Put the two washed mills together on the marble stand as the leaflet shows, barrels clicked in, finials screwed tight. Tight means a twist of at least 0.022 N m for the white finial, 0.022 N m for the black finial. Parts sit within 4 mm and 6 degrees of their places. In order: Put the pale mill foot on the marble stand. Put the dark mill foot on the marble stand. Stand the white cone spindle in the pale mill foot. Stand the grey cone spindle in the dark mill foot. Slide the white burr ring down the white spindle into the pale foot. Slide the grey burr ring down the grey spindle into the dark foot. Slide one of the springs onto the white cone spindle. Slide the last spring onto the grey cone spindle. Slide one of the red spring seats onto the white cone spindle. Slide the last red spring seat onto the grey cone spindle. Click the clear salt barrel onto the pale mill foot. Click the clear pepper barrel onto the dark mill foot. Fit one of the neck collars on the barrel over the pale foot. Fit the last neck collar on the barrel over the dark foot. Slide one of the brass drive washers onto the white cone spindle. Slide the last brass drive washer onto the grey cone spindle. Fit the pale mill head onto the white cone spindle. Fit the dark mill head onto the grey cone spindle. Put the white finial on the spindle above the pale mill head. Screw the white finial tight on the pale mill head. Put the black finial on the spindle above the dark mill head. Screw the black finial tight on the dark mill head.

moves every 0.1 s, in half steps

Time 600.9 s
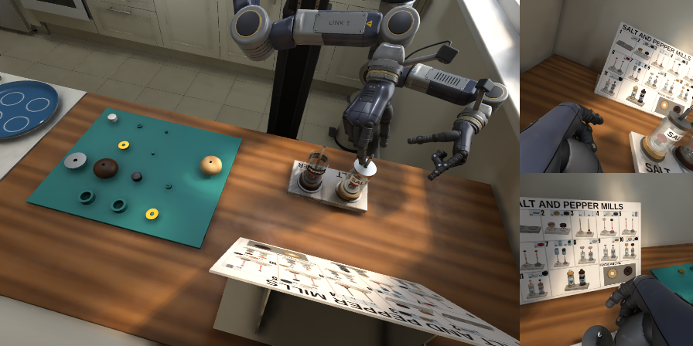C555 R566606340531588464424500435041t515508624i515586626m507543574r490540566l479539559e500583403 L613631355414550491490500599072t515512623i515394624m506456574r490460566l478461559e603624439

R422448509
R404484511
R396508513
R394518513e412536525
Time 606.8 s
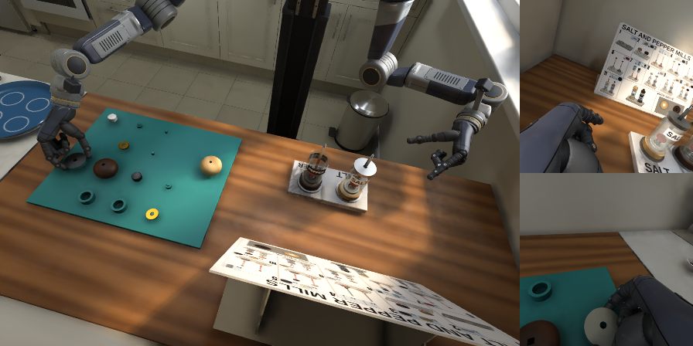C555 R388649356531588464424500435028t515517624i515577625m507543571r490540563l479540556e430600460 L612631355414550491490500599072t515512623i515394624m506456574r490460566l478461559e603624439

Rm500500497r500500497l500500498
Rm500500497r500500497l500500498
Rt502518497m500500497r500500497l500500498
hold
R502494502m500500497r500501498l500501498
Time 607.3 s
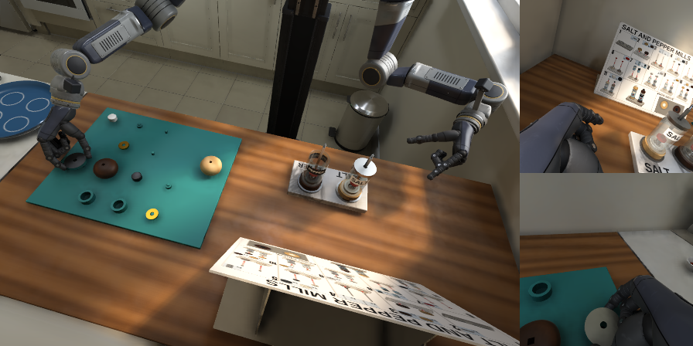C555 R388649356531588464424500435028t515517624i514578625m507543566r490540559l479540553e430600460 L612631355414550491490500599072t515512623i515394624m506456574r490460566l478461559e603624439

R506478502
R512458502e490490512
R532440502m500501498r499501499l500501499
R554432504
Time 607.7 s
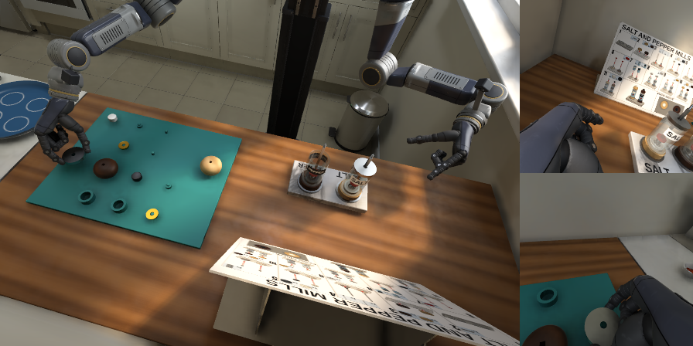C555 R391641356531588464424500435028t515517624i514578625m507544564r490541557l478541552e429599463 L612631355414550491490500599072t515512623i515394624m506456574r490460566l478461559e603624439

R578438505
R590448503m500501500r500501499
R598458503e512514514
R600462503e512512508
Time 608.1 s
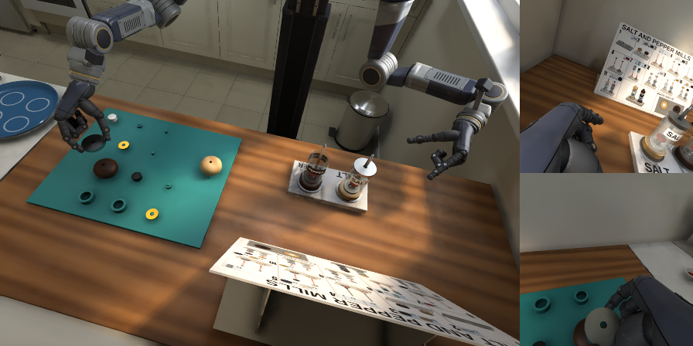C555 R410630357530588464424500436029t515517624i514578625m507545563r490542556l478542551e432602468 L612631355414550491490500599072t515512623i515394624m506456574r490460566l478461559e603624439

R600462505e514514500
R600462503e514514494
R602464503e512512486
R600462503e510508480
